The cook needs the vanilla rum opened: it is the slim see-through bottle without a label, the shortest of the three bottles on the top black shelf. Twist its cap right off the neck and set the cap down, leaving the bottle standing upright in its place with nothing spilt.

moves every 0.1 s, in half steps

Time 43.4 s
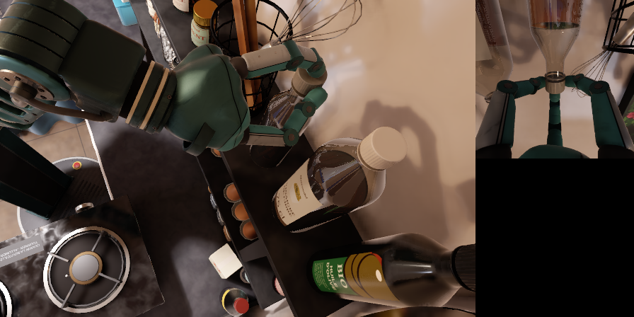C568 R529567300591505541467450580019t500477650i521512652m495503650e427600306

R526546488501480511500
R522546490499482510500e464428495
R519542490500488506500e484472494
R515534492502496501500e519548485
R512528492504498498500e530580481
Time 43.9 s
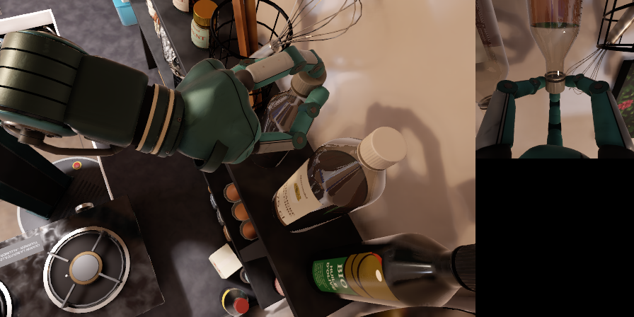C568 R529567299585504552457450575019t500477650i521512652m496502650e423592304

R507520492504498498500t500516493i478487488m520488485e520564486
R501508496501500498500t500503499i496498499m504498498
R497500500501500498500t500499500i501500500m499500500
R499498502t500499500m499501500
Rt500499499i501500499m498501499
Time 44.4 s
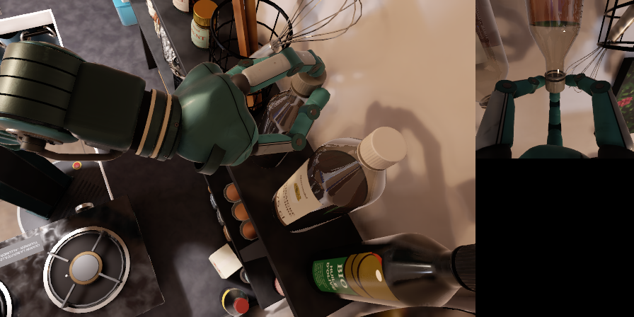C568 R528566299585500552455449574024t500474651i524514652m494503651e425601302

Rt500498499i501501499m498501499
R497500500498506499500t500492501i506503500m490506501
R497500503498522499500t500487501i509505500m482510502
R499502507500538500500t500491502i506504501m480512502
R501502514500552500500t500497501i502501500m485509501
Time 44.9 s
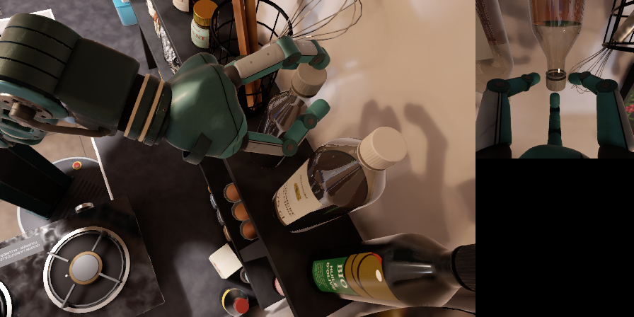C568 R528566299592500539467450580049t500462652i531518652m479512652e429608306

R502500515500562500500t500502501i499499501
R500498516500564500500t500504500i498499500
R497498513500562500500
R498498509500554500500
R499498504500540500500
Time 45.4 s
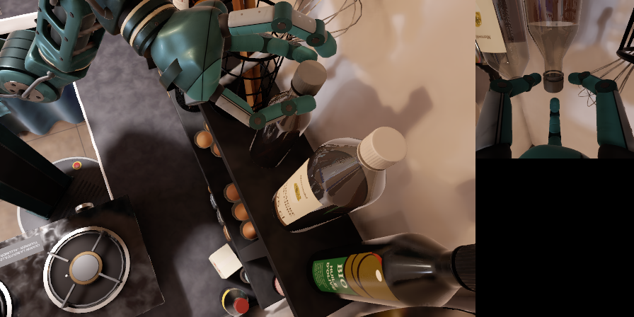C568 R528566301599500485513450586052t500466652i530517652m471517652e435611327

R500500500500520500500
hold
hold
hold
R500496500
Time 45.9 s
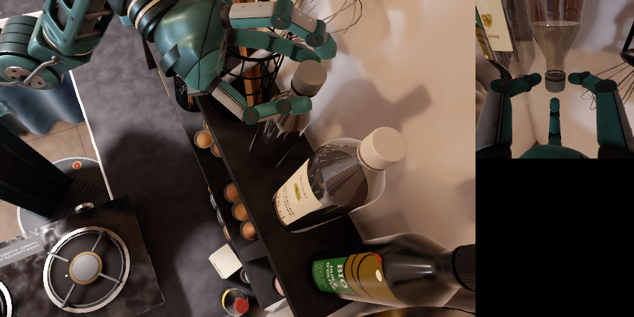C568 R528566300597500477520450584052t500466652i530517652m471517652e434609330

R499494502t500502500i498499500m502499500
R499496502t500505500i496498500m504498500
R500498500i496498500
Rt500505500i496498500m504498500
Rt500505500i496498500m504498500
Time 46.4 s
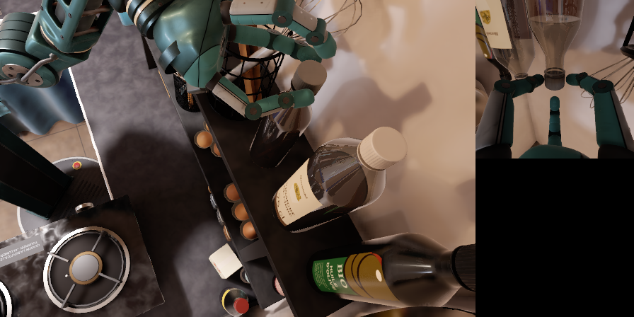C568 R528565300597500477520450584042t500471652i526515652m474515652e434608330

Rt500501500i499500500m501500500
Rt500503499i495497498m505497498
Rt500507498i490494497m509495497
R500502500t500509497i488493496m511494496
R503506500i490494496
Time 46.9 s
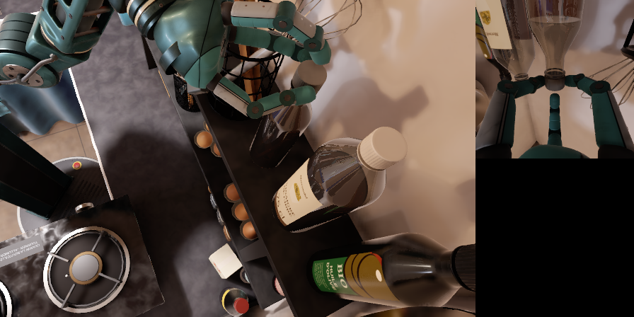C568 R528565300597500477520450584030t500475652i522513652m483510650e434608330

R505512497502498501500t500509497i490494496m505497498
R507512495500484503500t500507498i491495497m501499500
R505512494500464503500t500506498i492495497m499501501
R505512488500448503500t500505499i494496498m497502502
R508512485500438503500t500503499i496497498m495503502
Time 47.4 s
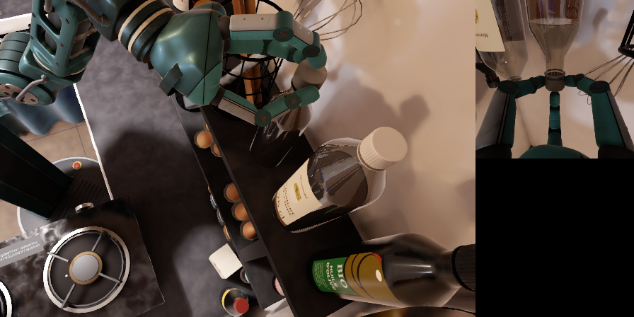C568 R528566300600500499501450587028t500475652i522513652m486508649e434611321

R508512485500434503500t500502499i497498499m495503502
R506512490500436503500i498498499m495503502
R507512492500444503500t500501500
R508512494500456503500t500502500i496498499m499500500
R507508495502472501500t500501500i498499500
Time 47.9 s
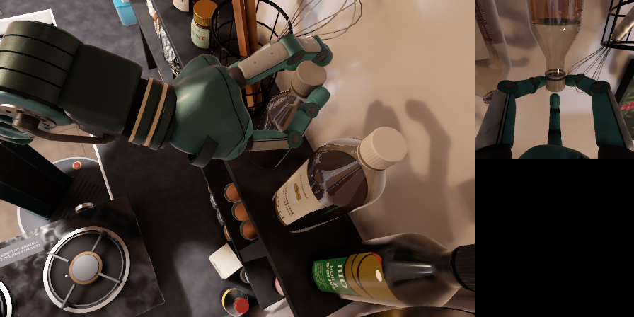C568 R528566299587501549458450575033t500475652i523513652m480511651e426601303

R504502498500488500500t500500499i500500499
R502500501t500499500i501500500
R500498503500500500500t500498500i501501500m499501500
R500498503500512500500t500497500i502501500m498501500
R499498504500528500500t500496500i503502500m496502500
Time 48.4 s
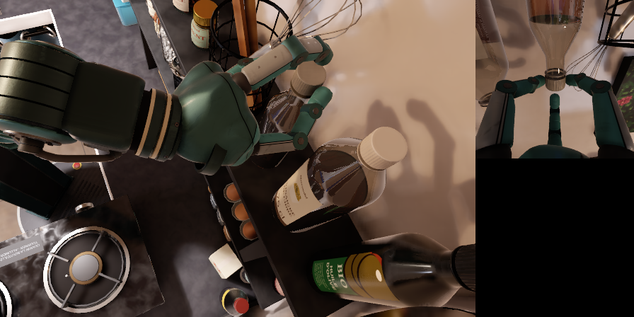C568 R528565299586500551456450575036t500473652i525514653m480511651e426600302

R498500509500544500500t500493501i505503500m492505501
R498500511500556500500m492505501
R499498513500564500500t500496500
R501498514500566500500
R499498513500560500500m498501501
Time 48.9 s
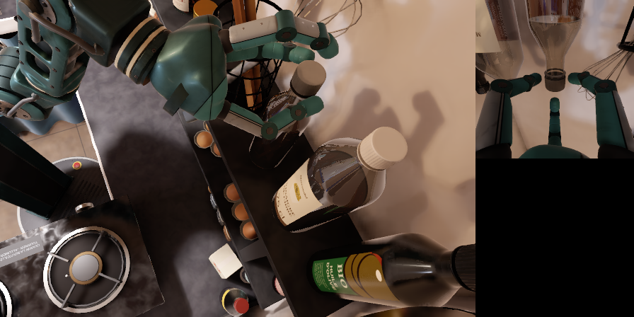C568 R528566300600501503498450586051t500466652i530517653m472516652e434611320

R499498507498552499500
R499498502498534499500
R500498500500516500500
R500500497
hold
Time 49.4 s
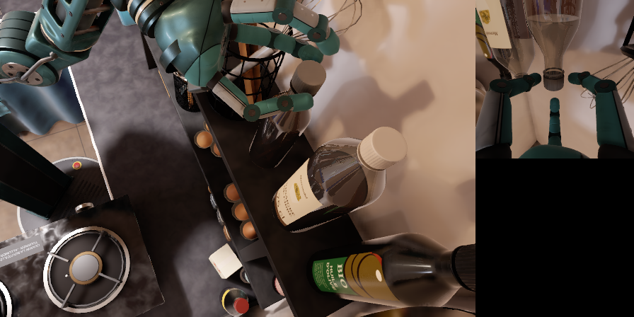C568 R528565300597500476521450584052t500466652i530517653m470517653e434607331

hold
R499500502
R497500500i499499500m501500500
Rt500504501i495497500m505497500
hold
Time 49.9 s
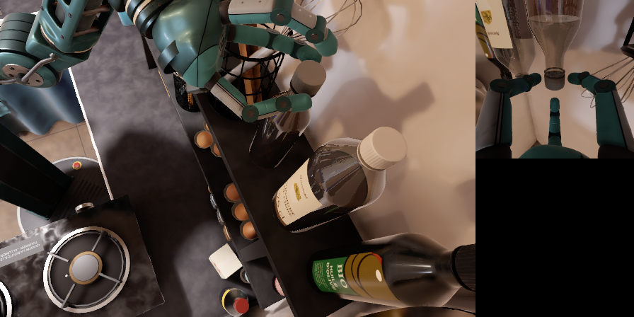C568 R528565300597500476521450584050t500466652i528516653m472516653e434608330

Rt500505500i495497500m505497500
Rt500506500i496497500m504497500
Rt500504498i495497498m504498498
Rt500506498i491495497m507496497
Rt500506497i490494495m508495496
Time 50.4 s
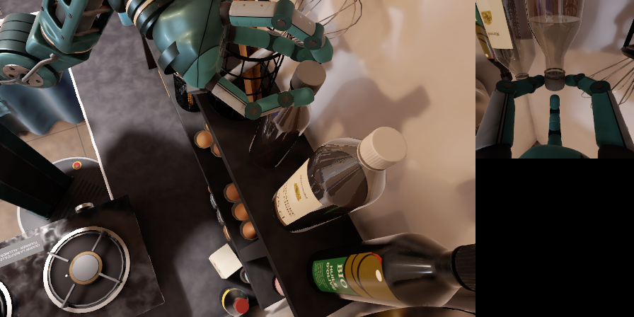C568 R528565300597500476521450584035t500473652i523513652m479512651e434608330

Rt500505498i494496497m504497498
R500504497t500506498i493496497m503498499
R504510498500500503500
R505512497500488503500
R502512494500472503500t500506499i491495497m502499500
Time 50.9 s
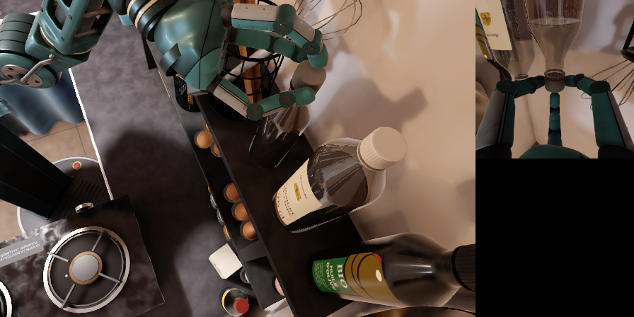C568 R528566300598500479518450585029t500474651i522513652m485509649e434609329

R504512490500454503500t500507498i490494496m503499499
R506510487500442503500
R506510487500434503500i491494496
R505510488500432503500t500506498i492495497m499500501
R505510488502440501500t500505498i493495497m498501501
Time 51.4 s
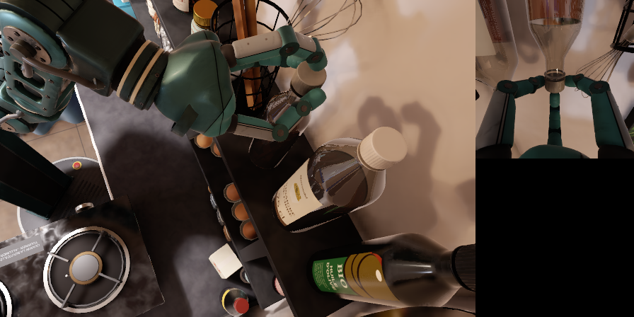C568 R528566299597501524479450584027t500475652i522513652m487507648e431609309

R506510490502450501500i493496497
R505508491500464503500t500502499i496498498
R501504496500484500500t500500501i499500500m501499500
R498502499t500499500i501500500m501500499
R500500500t500499500m499500500
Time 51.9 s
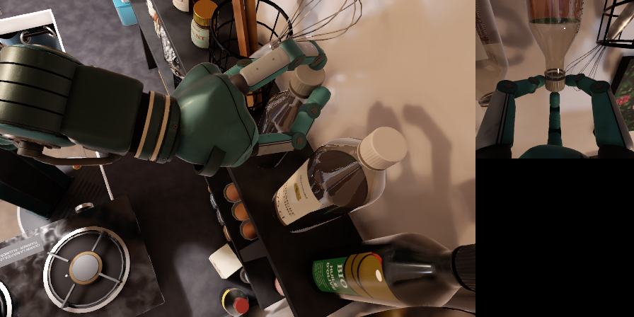C568 R528566299585500553454450573030t500474652i523513653m486508649e425599302

R500498500500506500500t500498500i501501500m498501500
R497498503500524500500t500497500i502501499m497502500
R498498506500542500500t500493500i506503499m490506502
R499500510500556500500i506504499m488507502
R501500514500564500500i505503500m489506503
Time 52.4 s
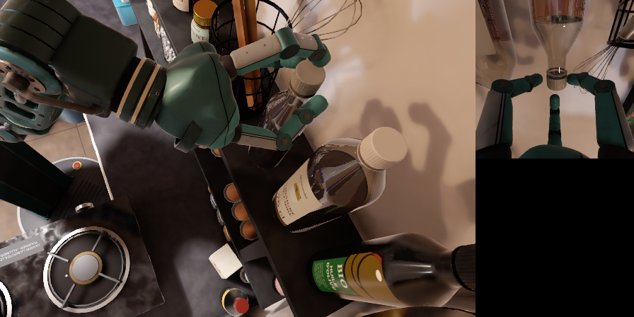C568 R528565298596500528476450583045t500467652i528516652m478513650e431609309

R500498516500568500500i502501500
R499498513500564500500m496502501
R499498510500556500500i499500501
R499498504498542499500
R499496502498522499500
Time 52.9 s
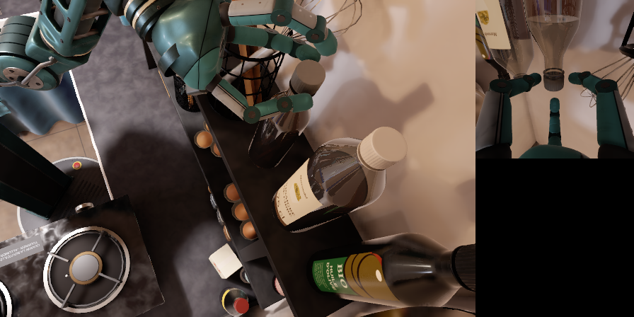C568 R528565300598500479518450584052t500466652i530518652m471517652e434608330

hold
R500500497
hold
hold
hold
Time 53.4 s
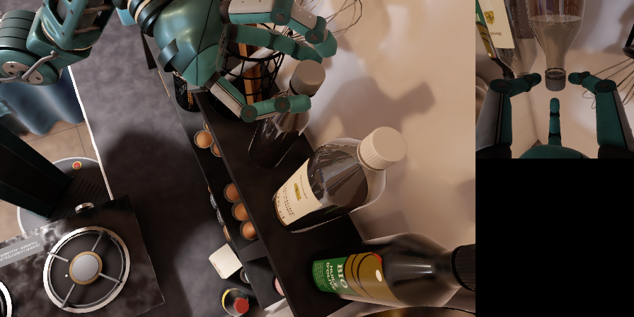C568 R528565300596500473523450583052t500466652i530517653m471517652e434607331

Rt500502501i497498500m501499501
Rt500504501i495497500m503498501
Rt500504500m504498500
R498500499t500506500i495497500m505497500
Rt500506500m505497500
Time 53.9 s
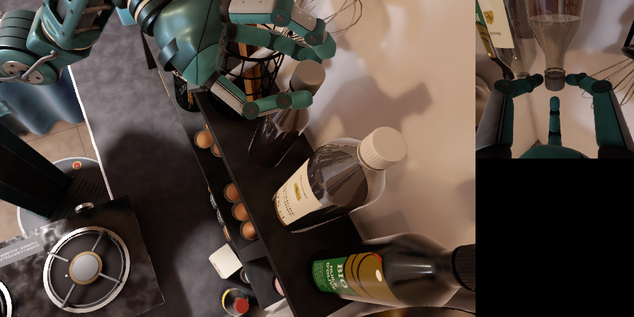C568 R528565300596500474523450583042t500471653i525514653m474515653e434607331

Rt500502499i497498499m502499499
Rt500503498i493496497m505497498
Rt500506497i490494495m508496496
R500500500i491495496
R501506498502500501500t500507498i491495497m506497498
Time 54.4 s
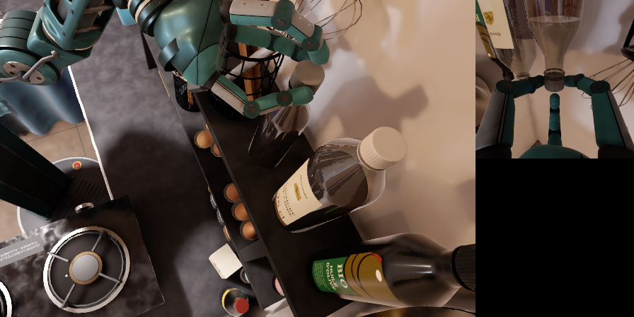C568 R528565300596500474523450584032t500474652i522513652m481511650e434608331

R504510498500498503500t500507498
R504512495500482503500t500507498i491494497
R504510493500462503500i490494496m502499500
R505510488500446503500
R505510486500434503500i491494496
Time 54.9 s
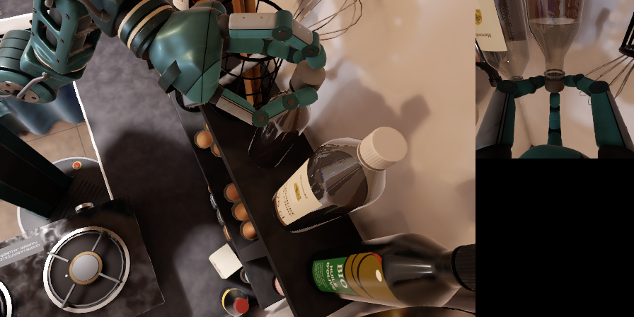C568 R528566300600501497503450587028t500475652i522512652m486508649e434611322

R506512487500430503500t500505498i492495496m499501500
R505510488500430503500t500504499i493495497m497501501
R506510490502442501500t500503499i494496497m496502501
R508510491502456501500i494495497m498501501
R507508495502470501500t500502499i496497498
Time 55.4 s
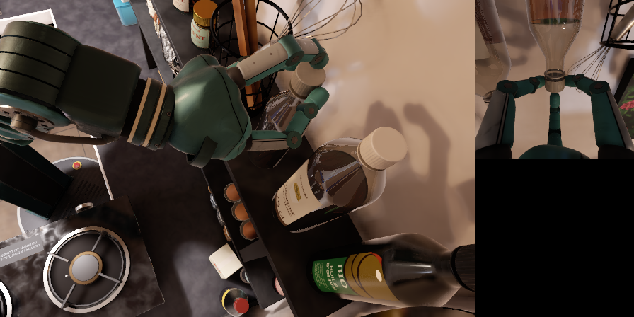C568 R528566299587500549457450575030t500475652i522513652m484509650e426601303

R501504498500484500500t500501500i499500500m502499500
R500500500t500499500i501500500m501499499
R500498500t500498500i501501500m500500499
R500498500500506500500t500497500i501501500m498501500
R499498502500522500500t500497500i502501499m497502500
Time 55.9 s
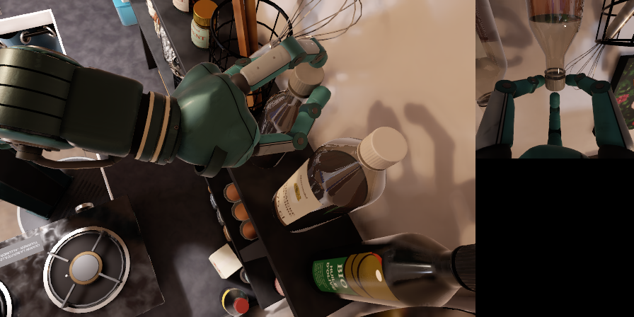C568 R528565299584500554454450573033t500472652i524514653m484509649e424598302

R500500506500534500500t500494500i506503499m490506501
R499500510500548500500i506504499m489506502
R499500513500560500500t500496501i506503500m491505503
R498500514500568500500i502501500m494503502
R499498513500570500500
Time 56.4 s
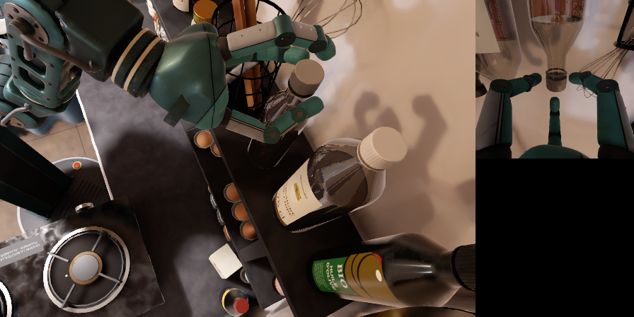C568 R528565299599500516486450585051t500466652i531518652m473516652e433611317

R501498511498562499500i499499501
R501498508498550499500
R500498503500530500500i499499500
R498500499
hold
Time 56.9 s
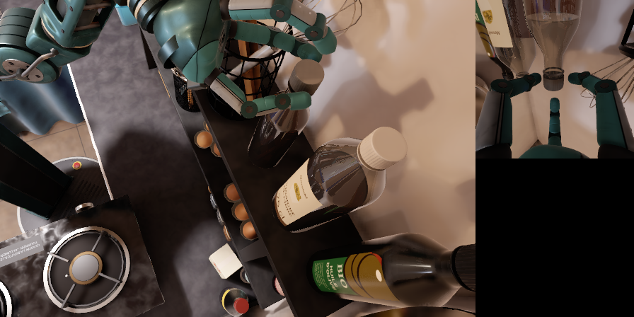C568 R528565300596500473523450583052t500466653i530517653m471517652e434607332

hold
hold
hold
R502498504
hold
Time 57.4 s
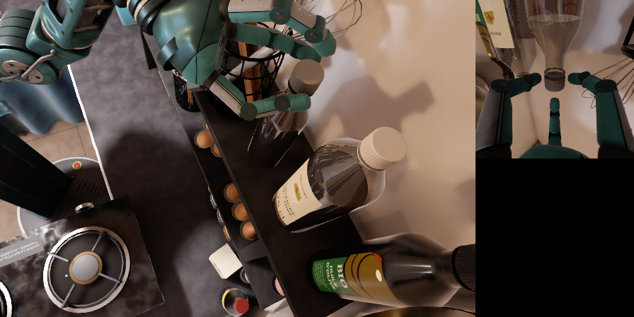C568 R528565300596500473523450583051t500466653i529517652m471517652e434607332

R500500500
hold
hold
hold
R499500502
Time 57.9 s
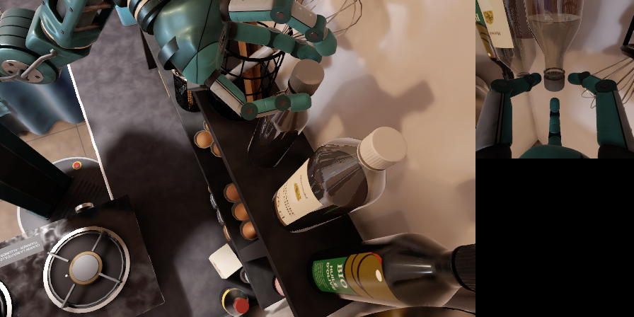C568 R528565300596500473523450583051t500466653i529517652m471517652e434607332

R496500502t500503499i498499500m502499500
Rt500506499i496498500m503498500
Rt500505500
Rt500504500i496498500m503498500
Rt500504500i496498500m503498500
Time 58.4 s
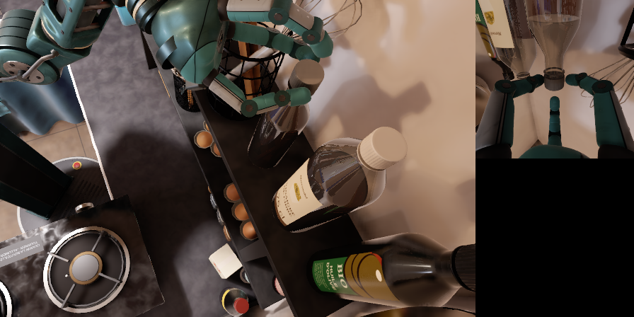C568 R527565300596500473523450583041t500472652i525515652m475515652e434608332

Ri496498500m503498500
Rt500501500i499499500m501500500
Rt500503499i496498498m504498499
R502500501i495497498
R504506501i497498499m502499499
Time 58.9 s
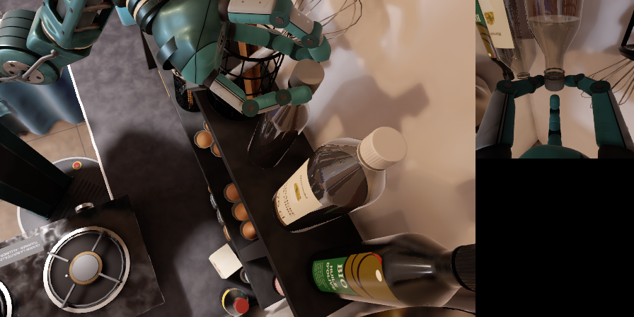C568 R527565300596500473523450583035t500473652i522513652m478512651e434608332

R506512500500498503500t500504499i496498499m502499499
R504512495500482503500m502499499
R504510493500462503500t500505498i495497498m503498499
R506510490500446503500t500505498i494496497m503498499
R508510485500434503500t500506498i493496497m504498499
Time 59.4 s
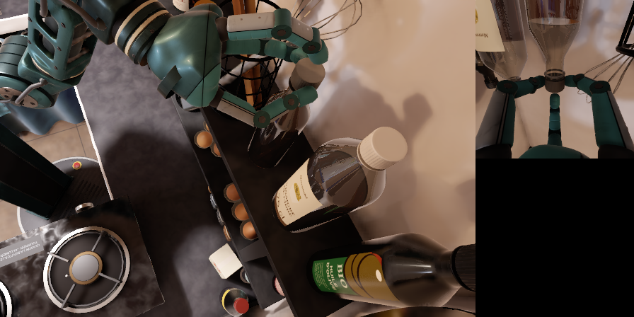C568 R528566300600501503498450587031t500475652i522513652m482510650e434611322

R506510487502428501500t500506498i492495497m504498499
R505510488502430501500t500507497i491494496m504498498
R505510491500442503500t500507498
R505508494500454503500
R505506497500470500500t500503499i495497498m500500501
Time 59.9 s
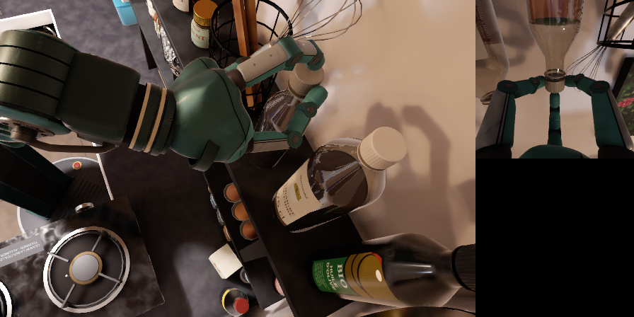C568 R527566299585501552455449574028t500475652i522513652m486508648e426601303

R503502500500486500500t500500499i499500500m499501501
R502500501500496500500t500499500i501500500m498501501
R502498501t500499500i501501500m498501500
R500496503498508499500t500498500i502501500m497502500
R499496504498524499500t500497500i502501500m497502500
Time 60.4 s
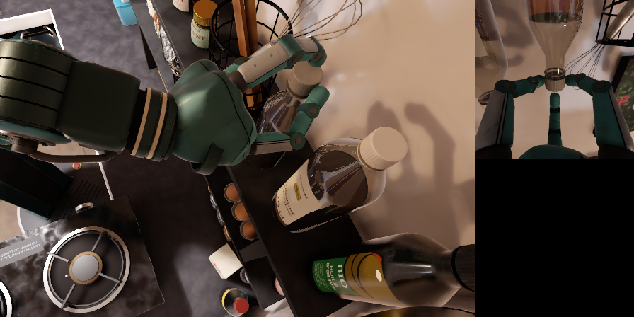C568 R527565299586501551456450575033t500472652i524514652m483510649e425599302

R501500508500538500500t500493500i506503500m490506502
R501500511500552500500t500494501m490506503
R499500513500564500500m491505503
R498498514501570498500m494503501
R498498514501570498500m497502501
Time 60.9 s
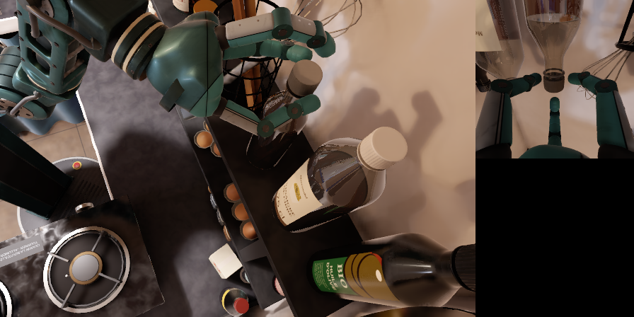C568 R528565300600500507494450586050t500466652i530517652m472516652e434611318

R499498510500562500500
R499498507500548500500
R499498502500526500500
R500500497500510500500
hold
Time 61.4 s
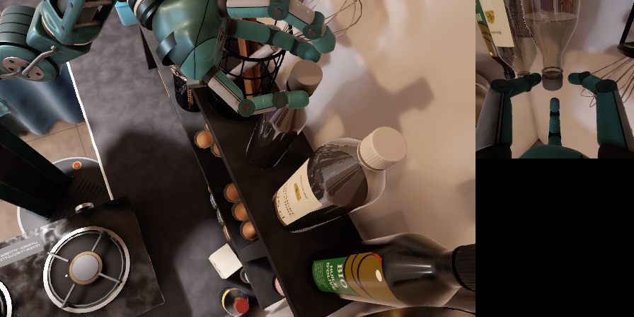C568 R527565300596500471525449583052t500466652i530517652m471517653e434607332

hold
hold
hold
R499500502
R496500499t500503500i498499500m503499500
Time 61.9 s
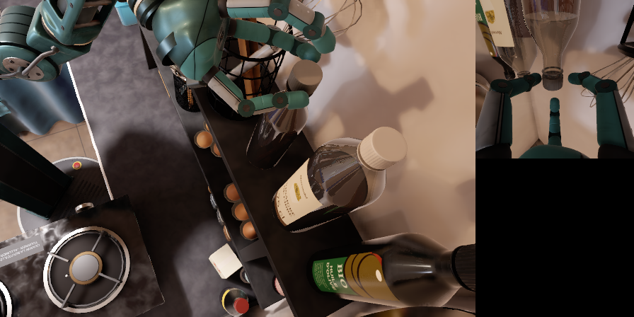C568 R527565301596500471525450583052t500466652i530517652m471517653e434607332

Rt500505500i496498500m504497500
Rt500505500m505497500
Rt500505500i496498500m505497500
R500500500t500504500i496498500
Rt500503500i496498500
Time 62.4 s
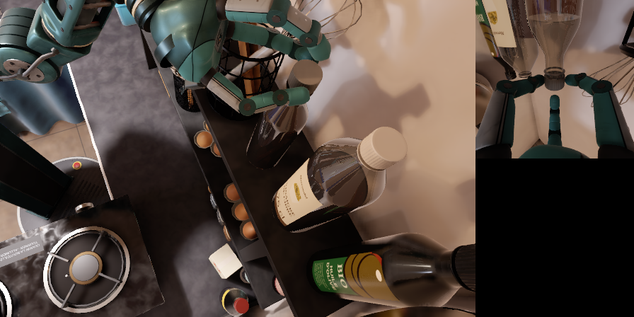C568 R527565300596500471525450583039t500472653i525514652m477513653e434607332

Rt500502499i498499499m503498499
Rt500505498i495497498m506496497
R500500500t500504498i496498498
R503506500499500502500t500504499m503498499
R506512500500496503500i497498499
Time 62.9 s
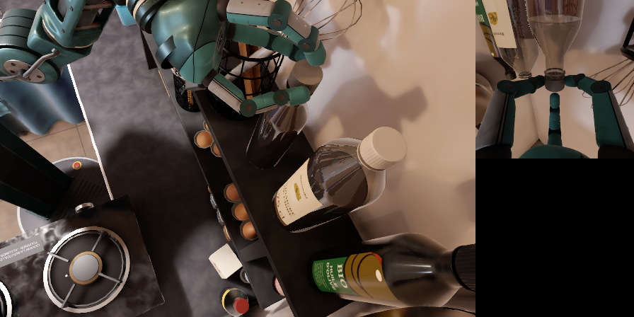C568 R527565300596500472525450583031t500474652i523513651m483510650e434608332

R505512497500480503500
R504510493500460503500t500504499i496497499m502499500
R505512488500444503500t500505498i494497498m503498499
R506512487500432503500i493496497
R506510487500426503500t500505498
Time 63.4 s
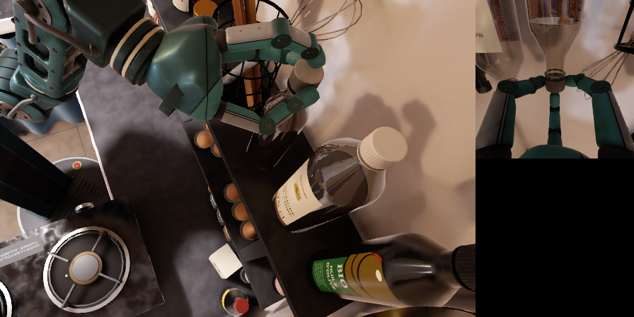C568 R527566300600500509493450586029t500475652i522513652m485509650e433612317

R505510488500428503500
R505510491502440501500
R507510495502456501500
R505508497500468503500t500503499i496498499
R501504498499482502500t500501500i499500500
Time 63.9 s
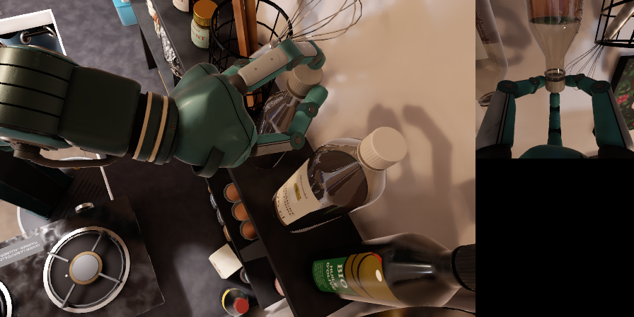C568 R527565299583501556452449572029t500475652i523513652m486508650e424598301

R500500500500494500500t500499500i501500500m499500500
R500498503t500499500i501501500m498501500
R500498503500504500500t500498499i501501499m497502500
R499498504498518499500t500498499i502501499m497502500
R498498506498530499500t500493500i506503500m491505501
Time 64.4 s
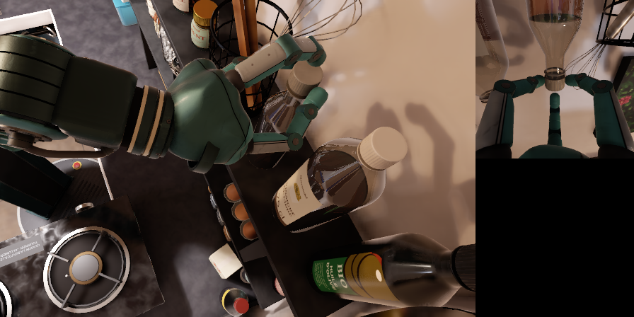C568 R527565299587500549458450576035t500472651i525514651m482510650e426601302

R498500509500544500500t500493501m489506502
R498500511500560500500t500495501i503502501m490506502
R498498514500570500500
R500498516501574498500m497502501
R501498514500570500500m498501501
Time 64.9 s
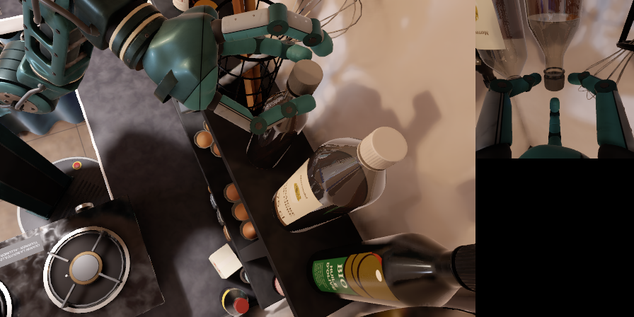C568 R527565300600500493506449586051t500466652i529517652m471517652e434612321

R502500510500562500500
R499498504500542500500
R498498499500520500500
hold
hold
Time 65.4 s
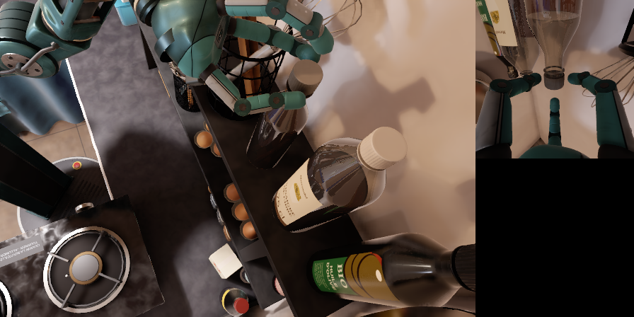C568 R527565300595500468528449582052t500466652i529517652m471517652e434606333

R500502500
hold
hold
hold
Rt500502500i498499500m502499500
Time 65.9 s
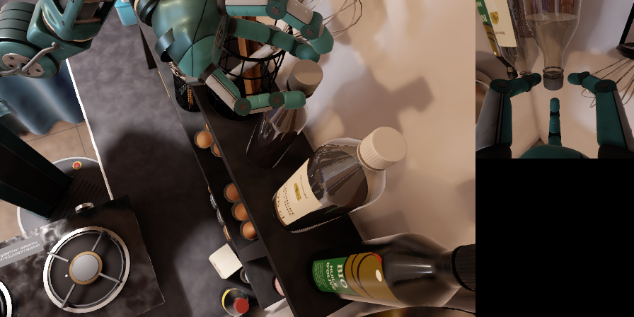C568 R527565300595500468528450582052t500466652i529517652m471517652e434606334

Rt500504500i496498500m504497500
Rt500504500i496498500
Rt500504500i496498500m504497500
R502500501t500504500i496498500m504497500
Rt500504500
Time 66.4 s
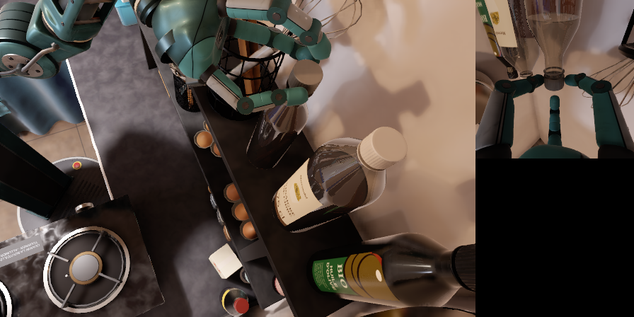C568 R527565300595500468528450582039t500472652i524514652m477514653e434606333

Ri496498499m504498499
Rt500505498i493496497m507496497
R500500500t500503499i495497498m504497498
R503504500t500504499m503498499
R504510498500496503500
